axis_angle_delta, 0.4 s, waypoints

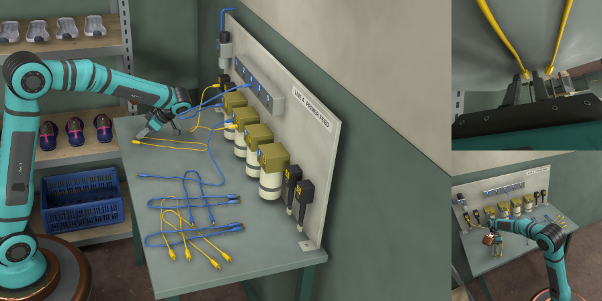R 569 230 19, -62 35 -71, -49 -87 0, 22. Camera 278 -1407 983, 31 79 -53, 93 -35 2

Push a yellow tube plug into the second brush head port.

position: 0.0 0.0 0.0; rotation: -0.34 -0.93 -0.13 0.1; gripper: 0.0
